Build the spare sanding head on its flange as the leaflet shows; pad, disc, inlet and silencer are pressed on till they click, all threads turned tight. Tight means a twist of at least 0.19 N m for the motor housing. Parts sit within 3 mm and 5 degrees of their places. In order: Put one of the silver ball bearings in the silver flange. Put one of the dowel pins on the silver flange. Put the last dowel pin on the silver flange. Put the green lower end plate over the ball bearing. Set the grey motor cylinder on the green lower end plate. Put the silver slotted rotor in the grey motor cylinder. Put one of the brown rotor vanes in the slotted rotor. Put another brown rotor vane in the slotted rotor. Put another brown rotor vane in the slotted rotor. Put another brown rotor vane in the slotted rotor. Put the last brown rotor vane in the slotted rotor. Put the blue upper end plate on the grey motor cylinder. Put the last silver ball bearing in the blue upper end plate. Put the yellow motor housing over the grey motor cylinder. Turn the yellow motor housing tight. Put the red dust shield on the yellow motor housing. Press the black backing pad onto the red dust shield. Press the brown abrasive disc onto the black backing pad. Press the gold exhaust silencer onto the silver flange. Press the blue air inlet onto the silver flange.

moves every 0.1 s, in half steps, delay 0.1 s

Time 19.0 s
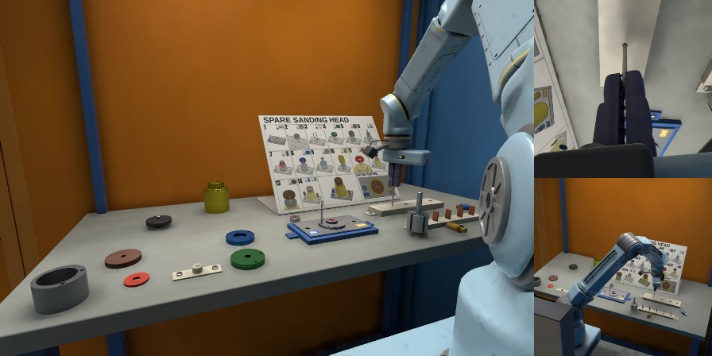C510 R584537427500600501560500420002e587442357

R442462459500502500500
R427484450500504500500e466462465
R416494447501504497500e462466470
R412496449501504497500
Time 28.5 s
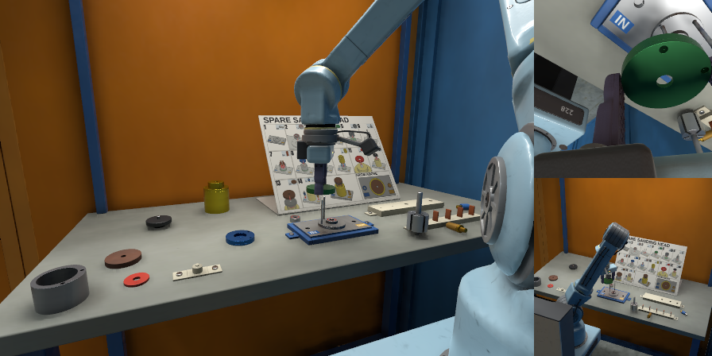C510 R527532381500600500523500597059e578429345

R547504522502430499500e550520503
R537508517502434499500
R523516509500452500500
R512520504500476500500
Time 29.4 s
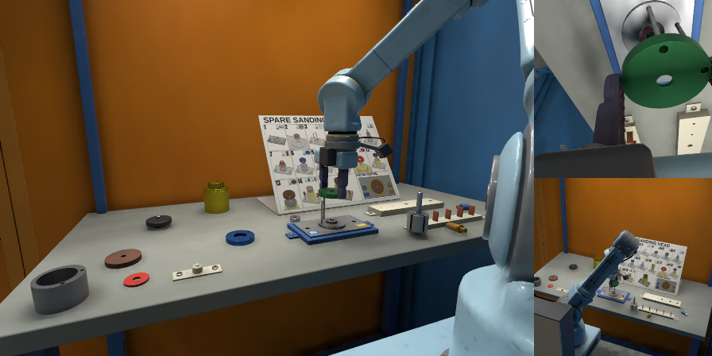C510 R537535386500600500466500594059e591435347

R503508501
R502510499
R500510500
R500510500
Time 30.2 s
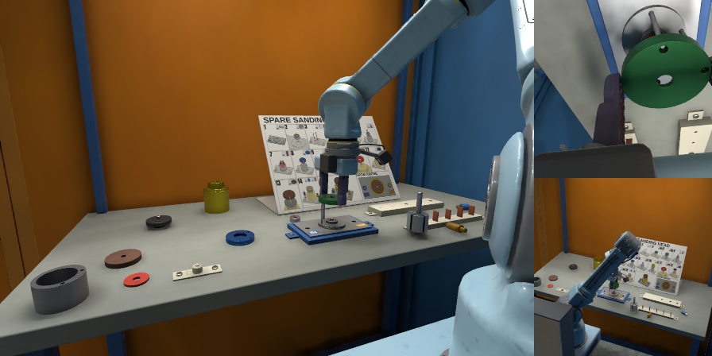C510 R538539386499600499465500594059e591437349

hold
R500514500
R500528500
R500532500
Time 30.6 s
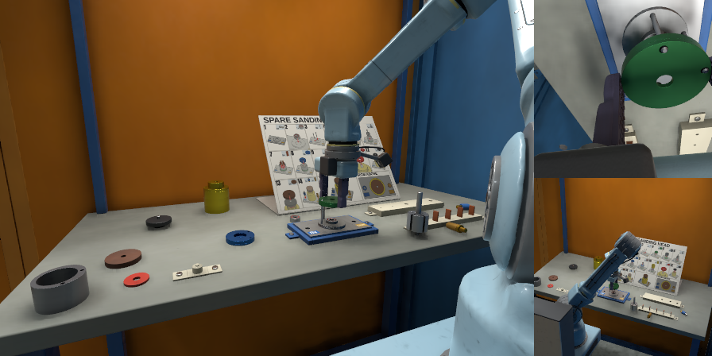C510 R538541386500600499465500594059e591438350

R500532500
R500530500
R500528500e502518518
R500522500
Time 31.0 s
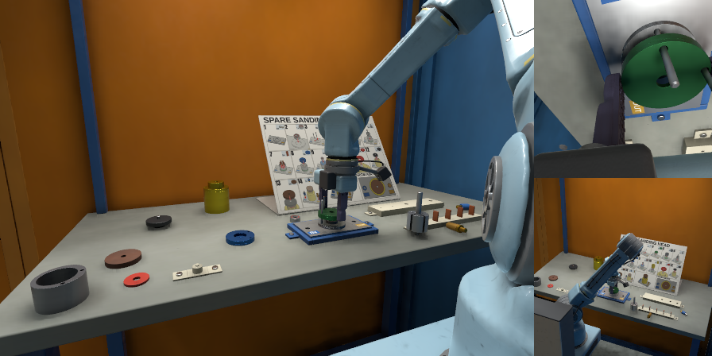C510 R538548386500600499465501594059e590441355

R500516500
hold
R500502500500500500510
hold
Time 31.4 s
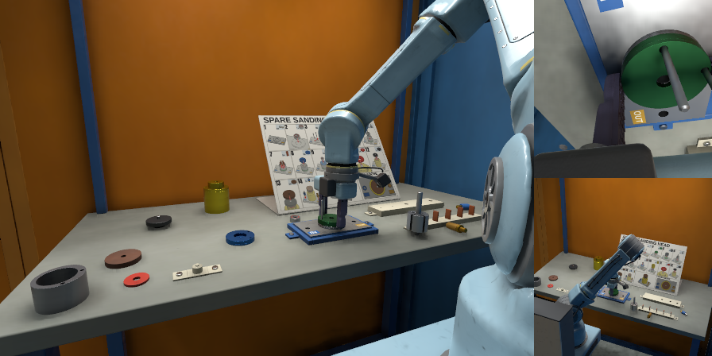C510 R538551386500600500465500594059e590444357

hold
hold
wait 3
R501498497
R501494497
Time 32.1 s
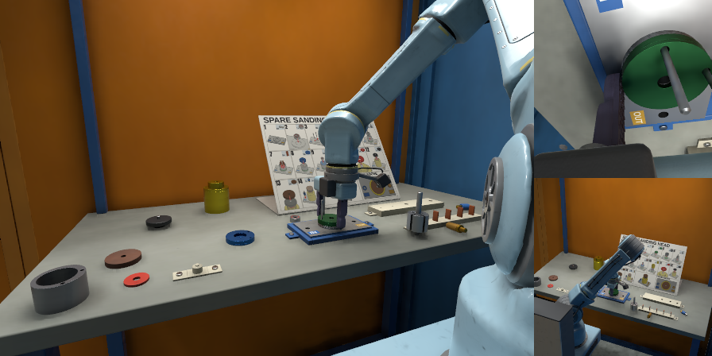C510 R538551386500600499465500594069e590444357

R502472499
R500446500
R499424498
R496416498e505460449
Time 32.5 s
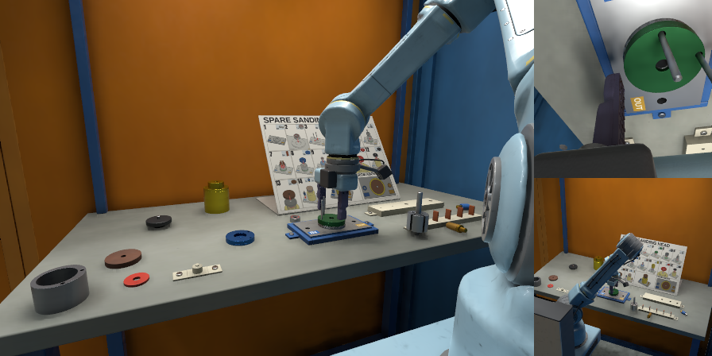C510 R538544385499600500465500594069e591440353

R481420489500500500500e496464453
R460434476500502500500e481466463
R433468460500504500500e461476487
R417502449500504500500e445486511
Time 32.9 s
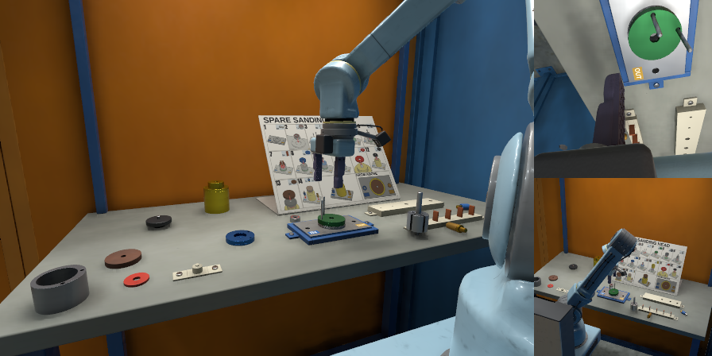C510 R533528383499600500466500594069e589432342

R409522444500504500500e435496525
R409526444500504500500
R409524444500504500500
R408520445500506500503
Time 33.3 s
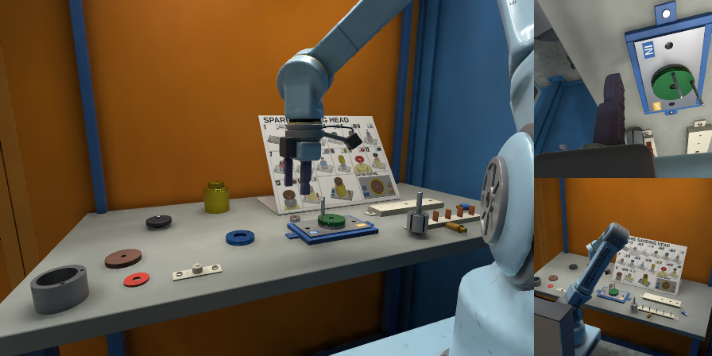C510 R514530371500600500469500595069e575430347

R406516447
R403514446498504501500e419514526
R404512448498506501500e420518523
R405510449500504500500e414516515
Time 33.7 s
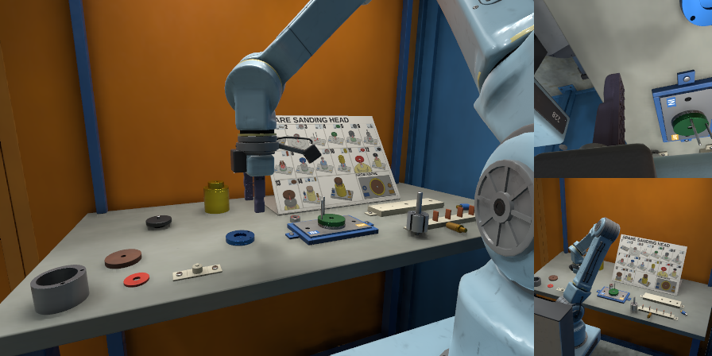C510 R493534359500600500472500596072e556431352

R404508448500504500500e410518508
R403508446500504500500e410520504
R404510448501504502500e410524501
R404510448501504502500e410526497
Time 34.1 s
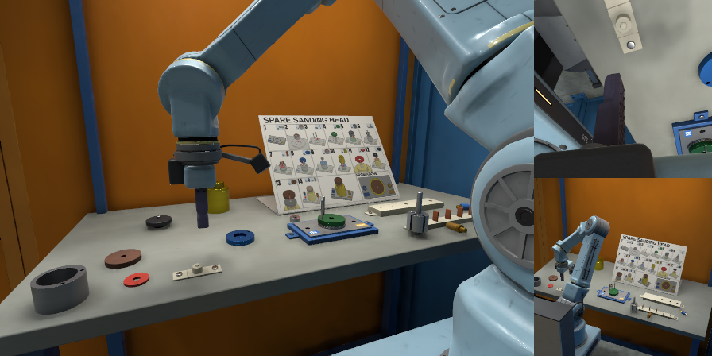C510 R472536347500600500476500597072e536436354

R406510447500504500500e411530491
R405510445500504500500e410532487
R408510445500504500500e414532482
R411512448500504500500e417534478
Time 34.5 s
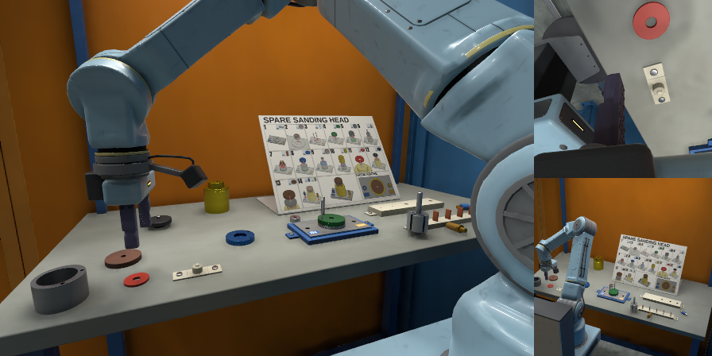C510 R451539335500600500479500598072e516442353

R430514457501504502500e435530480
R453514471501504502500
R476508485
hold
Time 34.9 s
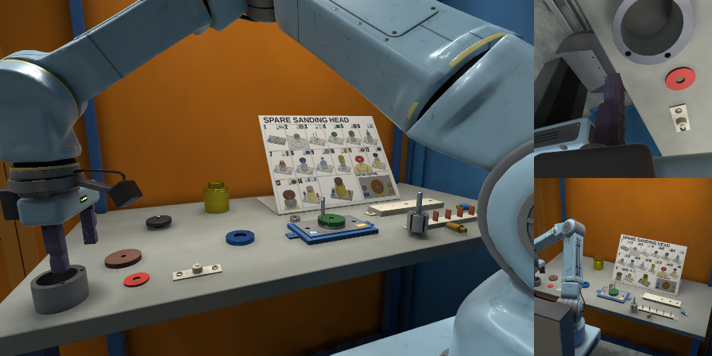C510 R435542325500600500482500598072e502449349

R500500500
hold
R498502501
R492512498
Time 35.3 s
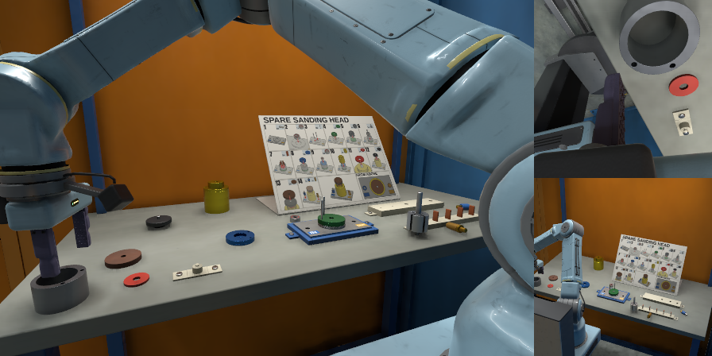C510 R434542325500600500482500598072e501449348

R483524496
R484530498500498500500
R492530498
R497526499
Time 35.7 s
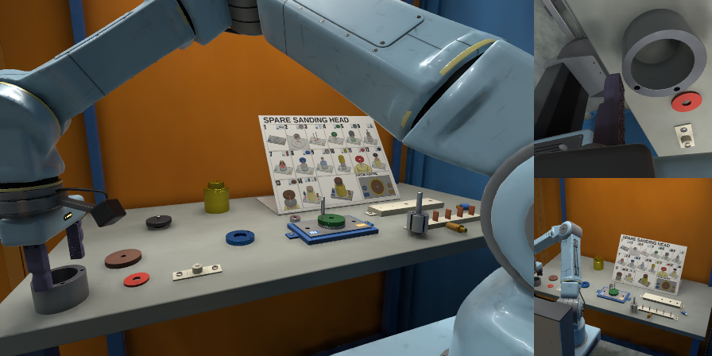C510 R431547324500600500481500598072e497453348

R500522500
R501514502
R499504503
hold
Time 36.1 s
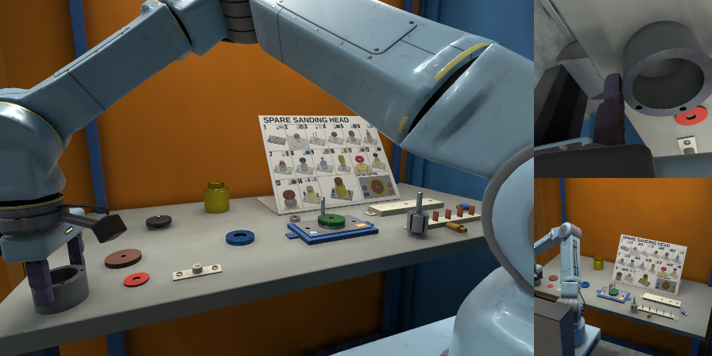C510 R431551324500600500481500598072e495455349

R500500500500500500460
R500500500500500500460
R500500500500500500460
R500500500500500500460
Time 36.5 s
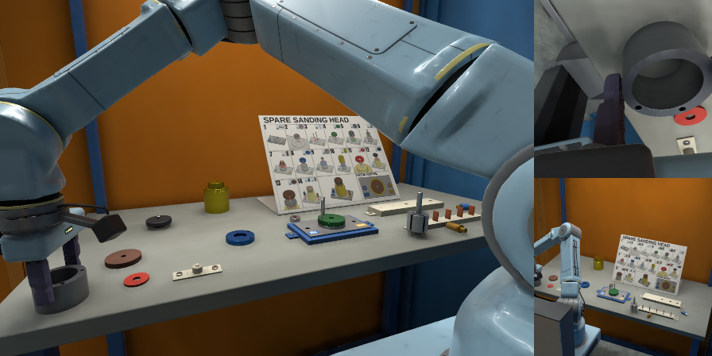C510 R431551324500600500481500598059e495455349

R500500500500500500490
R500500500500500500490
R500500500500500500490
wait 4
R505474504
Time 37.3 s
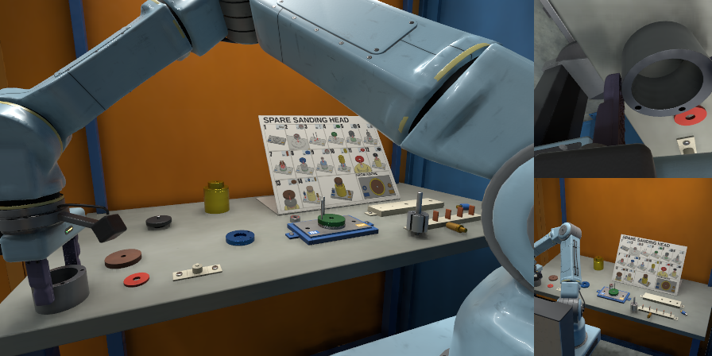C510 R431551324500600500481500598059e495455349

R515452509500506500500
R536446522500532500500e550458503
R555454533500556500500
R574466548500570500500
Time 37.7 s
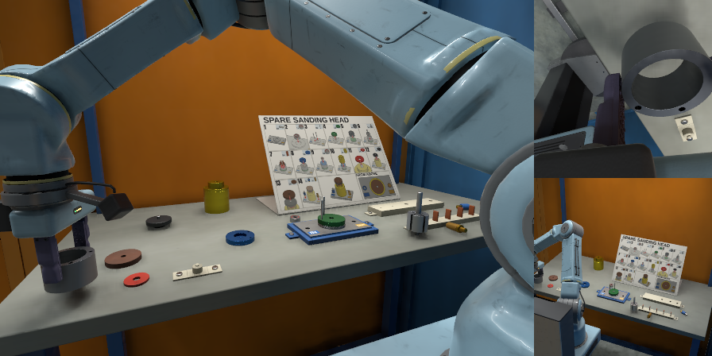C510 R435544327500600500491500600059e501450349

R585476550500572500500
R587484553500574500500
R584484556502574499500e572458494
R582480557501572497500
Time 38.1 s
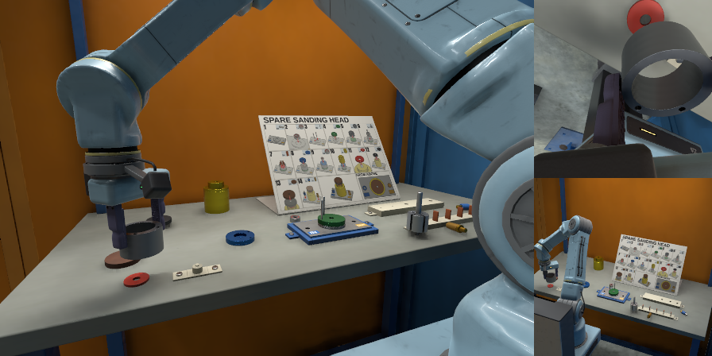C510 R452538338499600500545501589059e517438348

R583476558499574498500
R581472559500574500500
R580470560502574499500
R579466563502576499500
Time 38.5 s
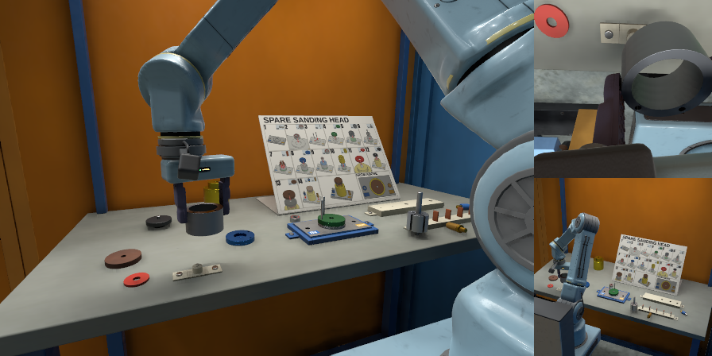C510 R470533350500600499586501551059e533430345

R578466562500574500500
R579466563500574500500e550478475
R580468565499574498500e544482476
R579472563499572498500e534486476
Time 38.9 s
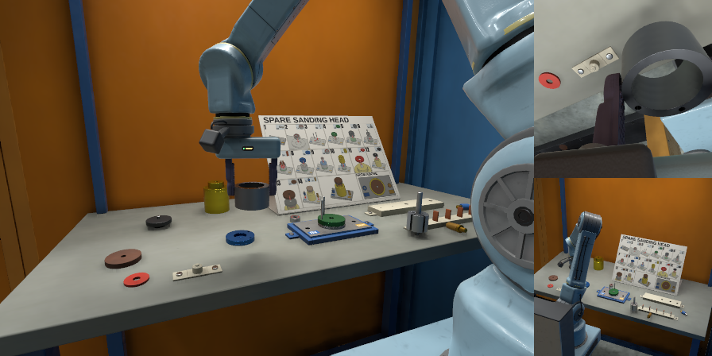C510 R488526364499600500600501495059e545423337

R575474561502572499500e527488480
R578480562502574499500e525492486
R579488559500572500500
R577496557500574500500
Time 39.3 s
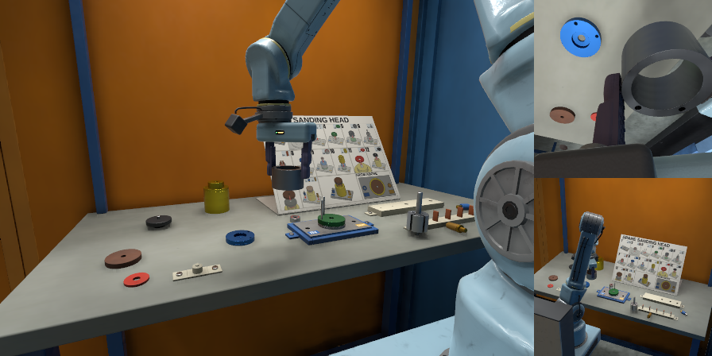C510 R505521378500600500582500442059e552420333

R576500555499574498500
R578504554499572498500
R579510556500572500500
R569520548500570500500
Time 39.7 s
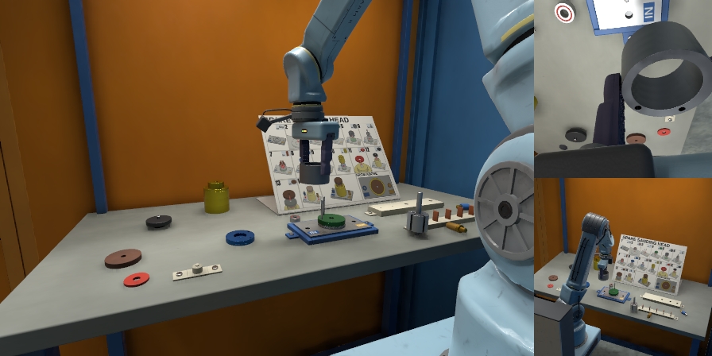C510 R522521391500600500537500407059e556421335

R557530540499564498500
R535536525500538500500
R518536512500512500500e511516528
R507522503
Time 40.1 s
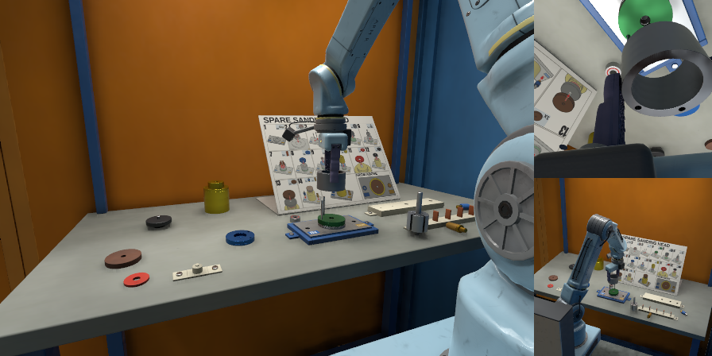C510 R535528400500600500494500400059e557424341

hold
hold
R499498498
hold
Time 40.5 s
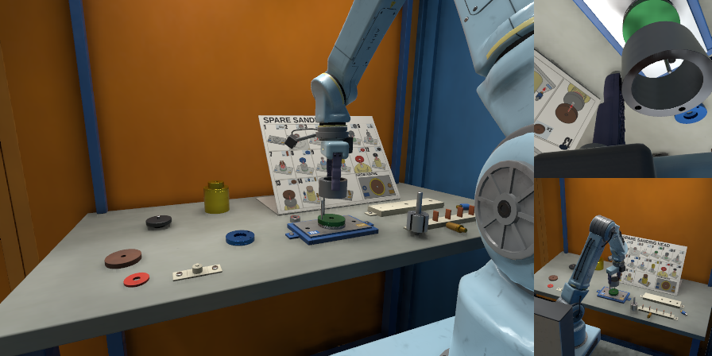C510 R535531400500600500493500400059e558426343

R499502498
R499506498
R499510498
R500508500498498501500
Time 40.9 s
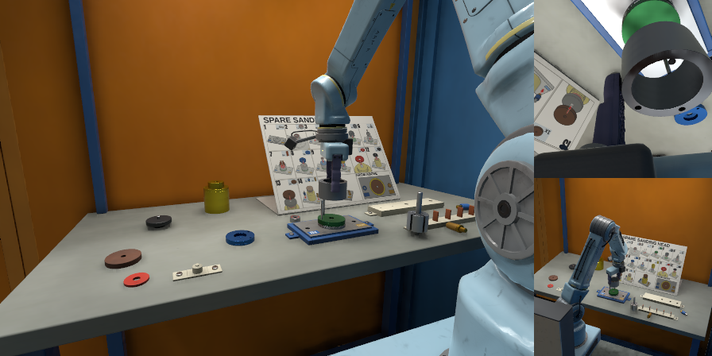C510 R535532400500600500493500400059e558426344

R500508500
R500508500
hold
hold
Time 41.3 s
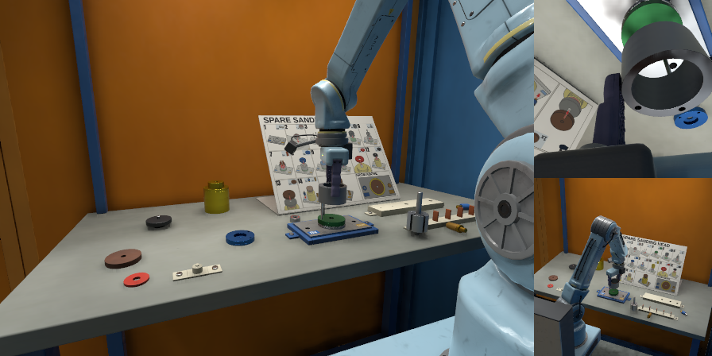C510 R535534400500600500494500400059e558427345

hold
R500514500
R500528500
R500534500
R501532497
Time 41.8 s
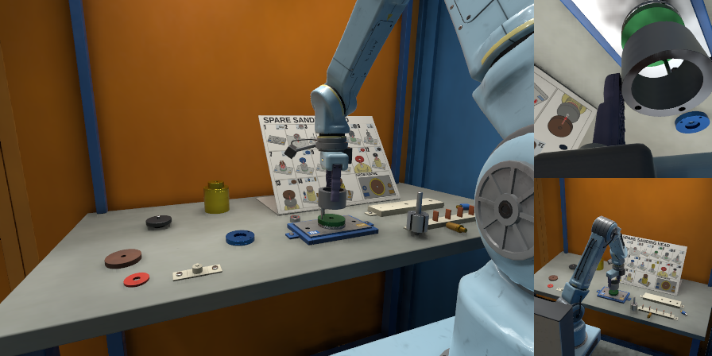C510 R535538400500600500494500400059e558428348

R499524498
R500516500
hold
R500502500500500500510
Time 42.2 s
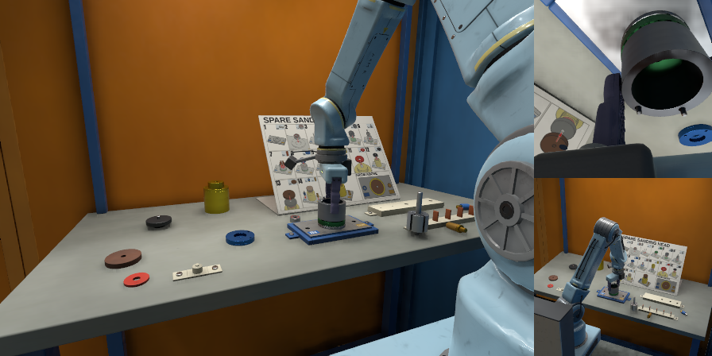C510 R535544400500600500494500400059e557431351

hold
hold
hold
hold
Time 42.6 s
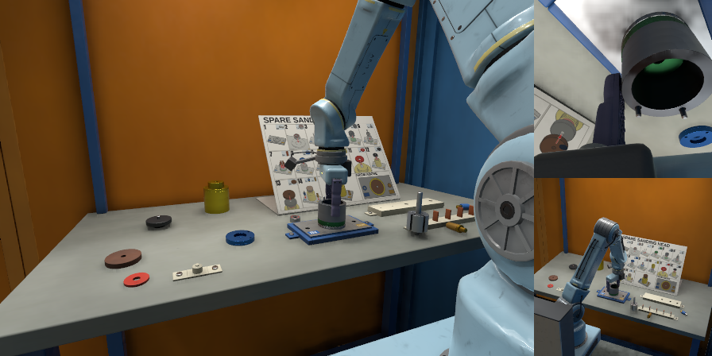C510 R535544400500600500494500400069e557431351

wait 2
R501496502
R501476502
R500454500
R503436498
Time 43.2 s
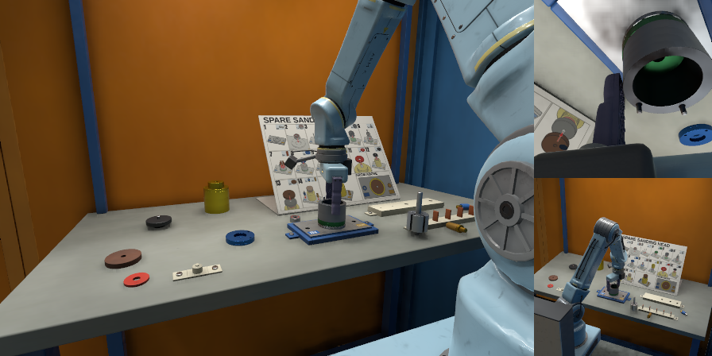C510 R535542400500600500494500400069e558430350

R512432497
R532448494500494500500
R553472487500488500460
R572496479500484500460e539490475
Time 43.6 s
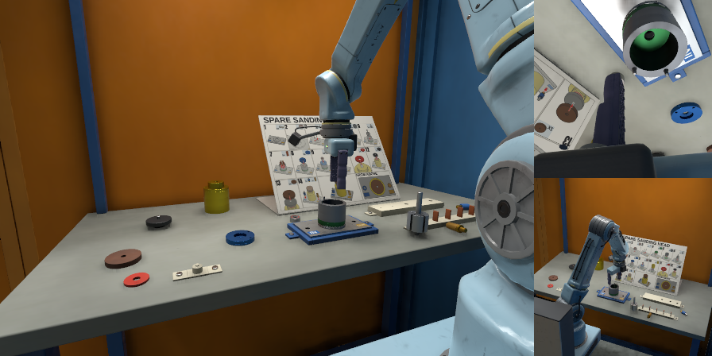C510 R539529399500600500496500400069e559424341

R582508473500482500460e542492477
R589510468500478500470e540492474
R588506467500478500500e536492472
R586502471500480500500e535492473
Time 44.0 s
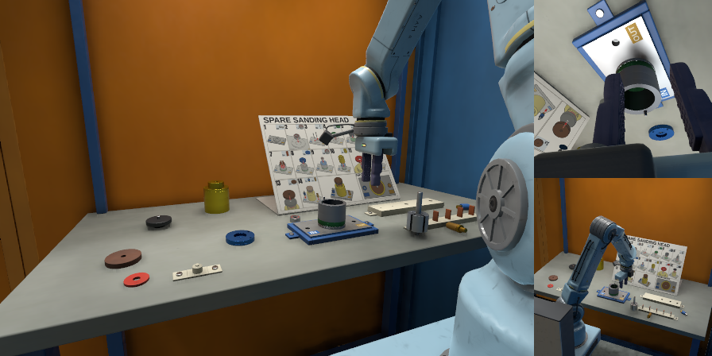C510 R556529394499600500510500401027e568422335

R581500474500484500500e532494477
R564502480499490498500e524498482
R542500487501494497500e514500489
R518500495
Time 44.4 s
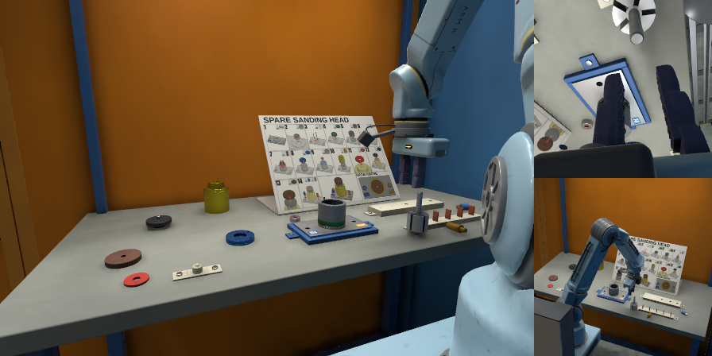C510 R574529388499600500523500403024e575421330

hold
hold
R500500500
R503502501
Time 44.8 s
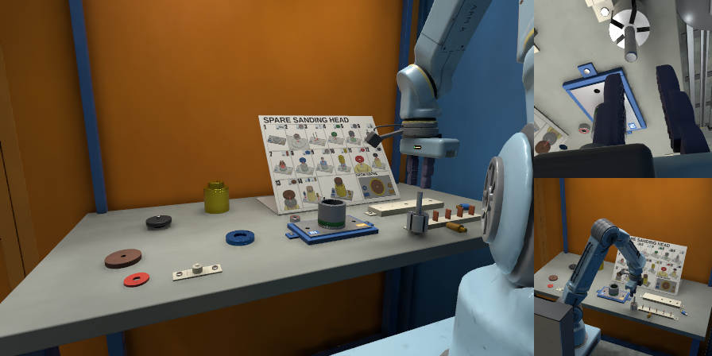C510 R576529387500600501524501403024e576421329

R508510502
R513520501498500501500
R510526501
R506528501
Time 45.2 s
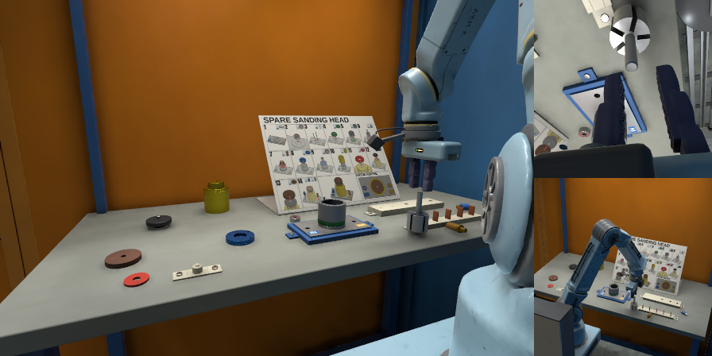C510 R578532388500600500524500403024e577422331

R500526500
R500522500
R502512499
R502502496
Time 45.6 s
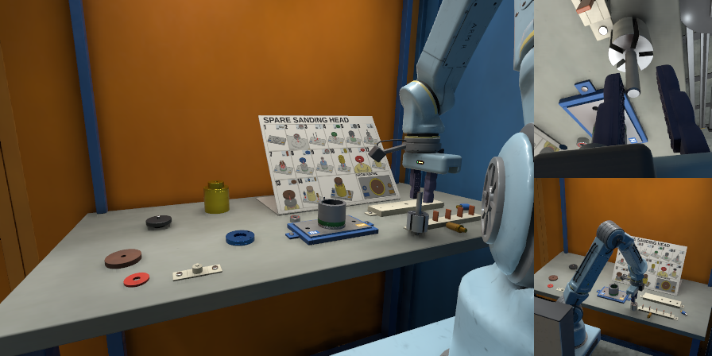C510 R578537388500600500524500403024e579424335

hold
R499500498
R500500500500500500476
R500500500
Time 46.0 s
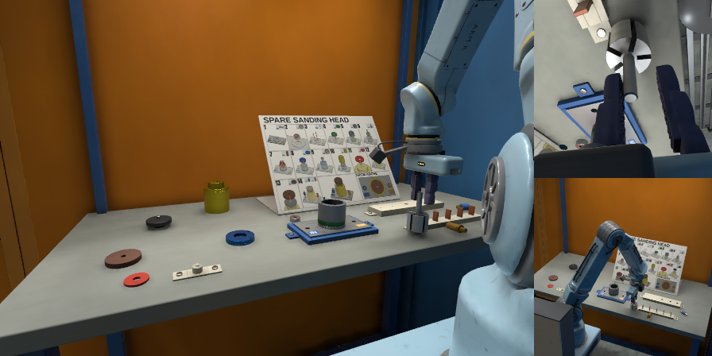C510 R578538387500600500524500403024e579424335

hold
hold
hold
hold
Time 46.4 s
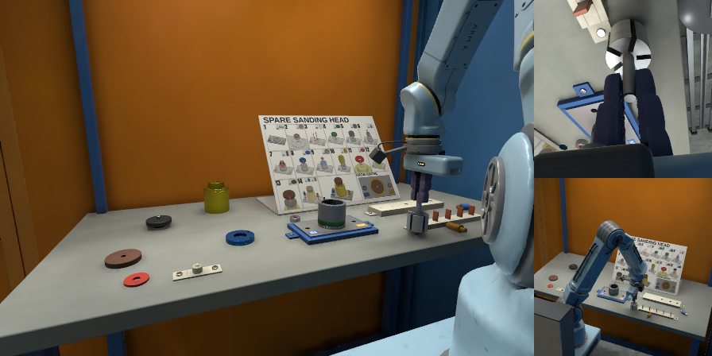C510 R578538387500600500524500403009e579424335

hold
hold
R496478500
R488456503500498500500
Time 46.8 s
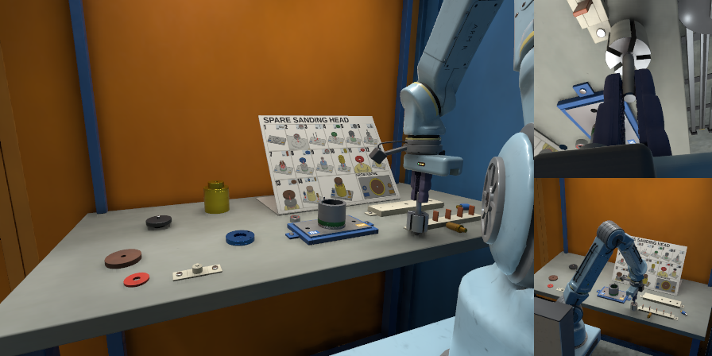C510 R578537387500600500524500403009e579424335

R465450508502488499500
R440456515500478500500
R421464518500472500500
R412468514500470500500
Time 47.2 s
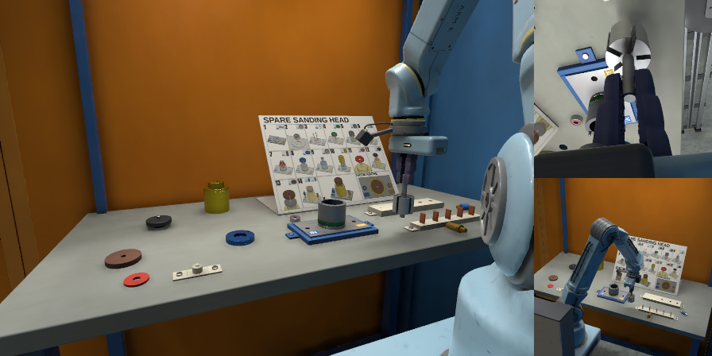C510 R569527390500600500535500406009e574421330

R411468510500472500500
R412466507500472500500
R413462506500472500500e480496499
R419462507501472502500
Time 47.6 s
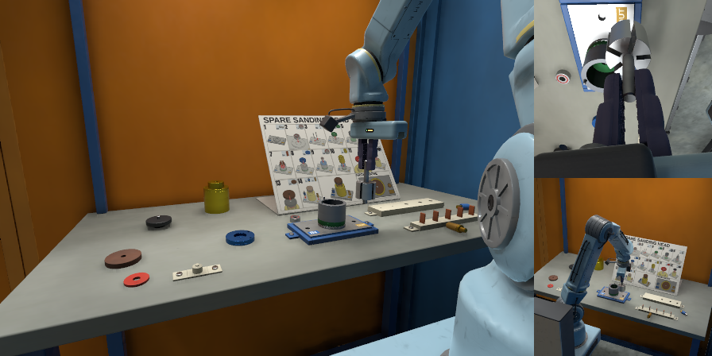C510 R549520391500600500555500416009e567419329

R433476510501474502500
R443492511500478500500
R467512507500486500500
R487526501
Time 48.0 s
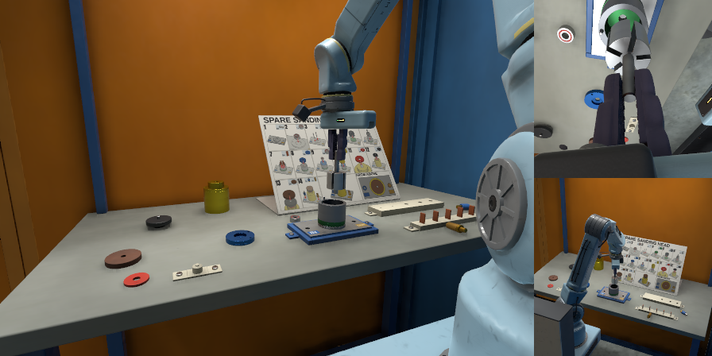C510 R535516393500600500569500427009e564420331

R497520499
hold
hold
hold
hold
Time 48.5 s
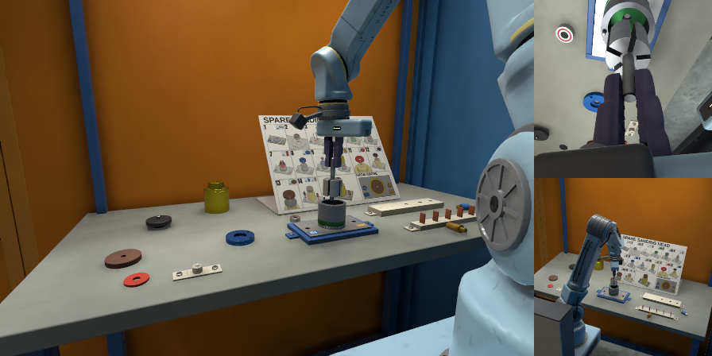C510 R534520394500600500569500428009e563421334

R502504499
R503508501
R503508501
R502508499
R502508499
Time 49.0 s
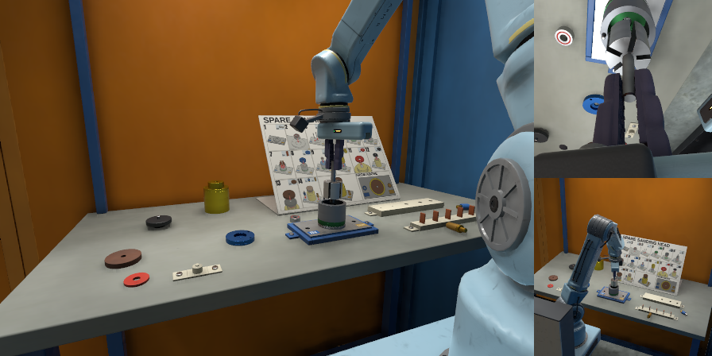C510 R534521394500600500569500428009e564421335

R500508500497500499500
R500508500
R500510500500500500500
R500510500
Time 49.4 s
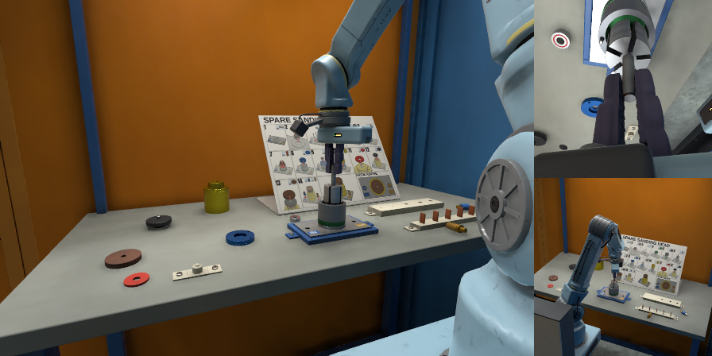C510 R534524394500600499569499428009e564422337

R500508500
R500508500
R499508498
R500508500
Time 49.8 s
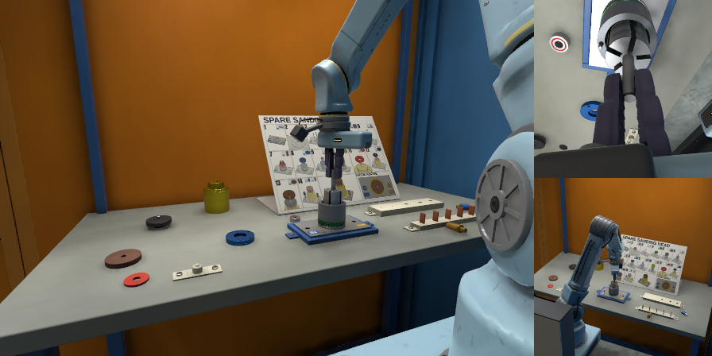C510 R534526394500600499569500428009e564423338

R500508500
R499508498
R499508498
R500510500
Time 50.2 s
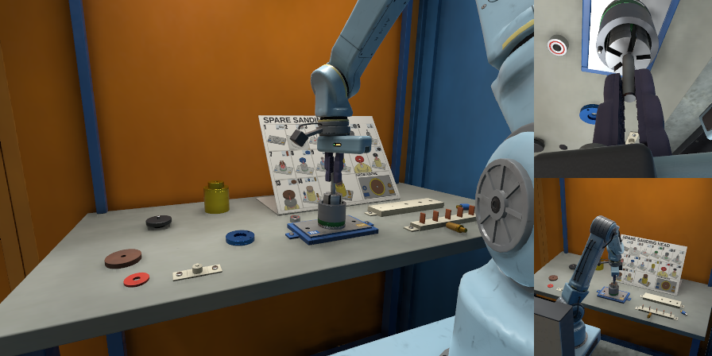C510 R534528393500600499569500428009e564424339

R500510500
R500508500
R500508500
R502510499
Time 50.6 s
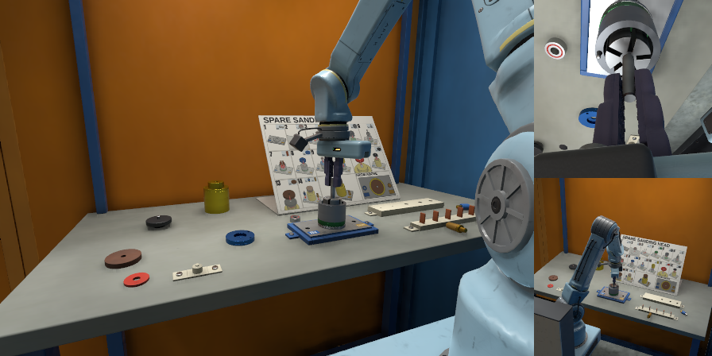C510 R534531393500600500569500428009e563424341

R500508500
R500506500
R500506500500500500511
hold
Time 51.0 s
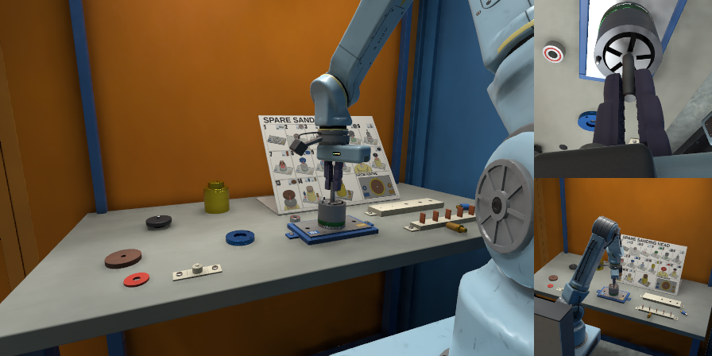C510 R534533394500600499569500428009e563425342

hold
hold
hold
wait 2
R500496500
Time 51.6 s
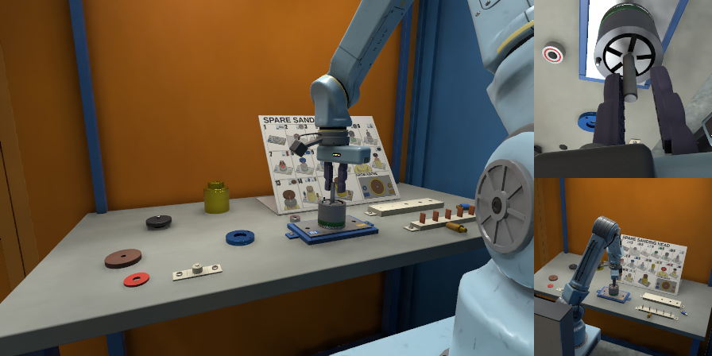C510 R534533394499600500569500428020e563425342

R498474501
R501450502
R509442499500498500500
R518452498500492500494e513486465
